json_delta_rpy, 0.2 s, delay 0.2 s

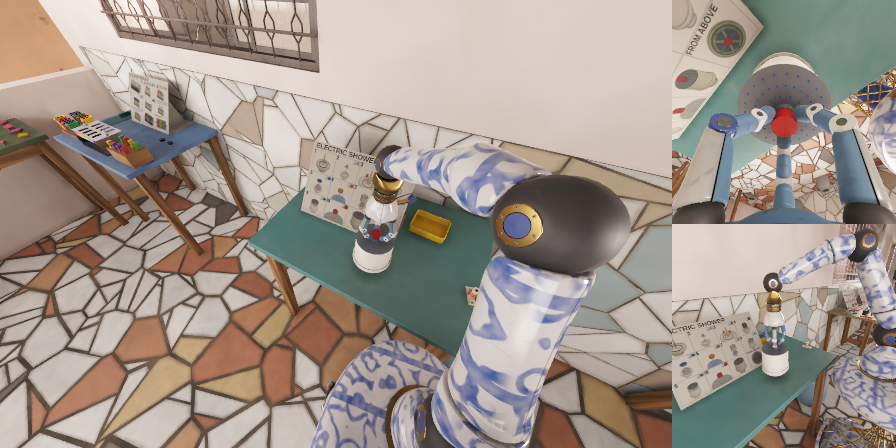R 467 202 992, 0 0 -100, -99 -13 0, 24, tips 0 -20 146, 18 10 146, -17 10 147. Base. Camera 14 177 1528, 63 22 -75, 33 -94 0

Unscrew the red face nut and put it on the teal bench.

{"arm": {"grip": 0.22, "thumb": {"thumb_x": 0.0, "thumb_y": -2.7, "thumb_z": 0.0}, "index": {"index_x": 2.8, "index_y": 1.9, "index_z": -0.1}, "middle": {"middle_x": -2.7, "middle_y": 2.1, "middle_z": -0.1}}}
